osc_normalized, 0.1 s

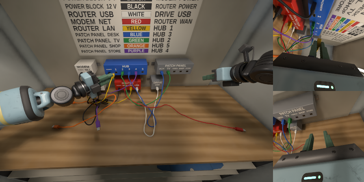R 585 -351 223, 77 8 -64, 9 -100 -1, 34. L 602 128 216, 69 -73 -1, 0 -1 100, 12. Base. Head 0 40. Camera 187 0 476, 76 0 -64, 0 -100 0

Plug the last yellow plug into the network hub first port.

[0.000, 0.000, 0.000, 0.000, 0.000, 0.000, 0.39, 0.057, 0.002, -0.038, -0.006, 0.002, 0.005, 1.00, 0.000, 0.000, 0.000, 0.000, 0.000]
